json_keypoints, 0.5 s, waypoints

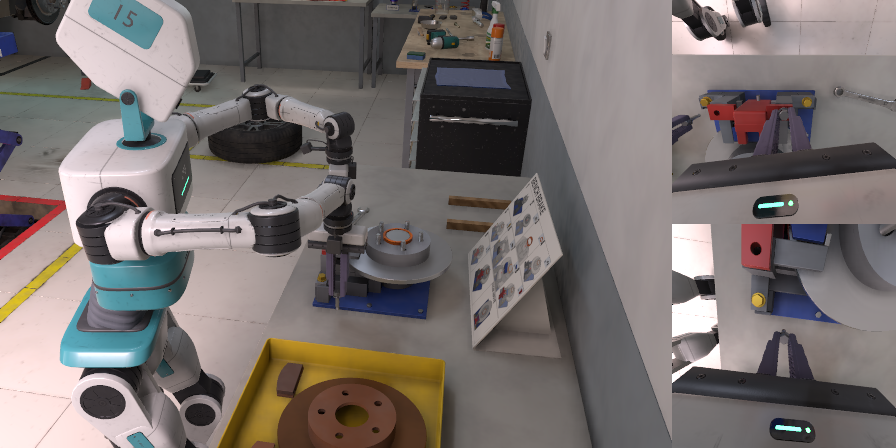R 480 -23 79, 0 0 -100, 97 -26 0, 16. L 495 224 139, 0 0 -100, 9 100 0, 17. Base. Camera 409 -1257 909, 5 88 -47, 100 -5 0
{"right": {"points": [479.4, -23.2, 199.5, 462.4, -18.3, 79.4, 497.0, -27.5, 79.5]}, "left": {"points": [495.3, 224.7, 258.6, 497.0, 242.8, 138.6, 493.5, 205.7, 138.7]}, "base": [0.0, 0.0, 0.000]}

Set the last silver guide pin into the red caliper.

{"right": {"points": [479.3, -23.1, 199.6, 470.1, -20.3, 79.6, 489.4, -25.4, 79.7]}, "left": {"points": [495.2, 224.7, 258.6, 497.6, 248.3, 138.5, 492.7, 200.3, 138.7]}}
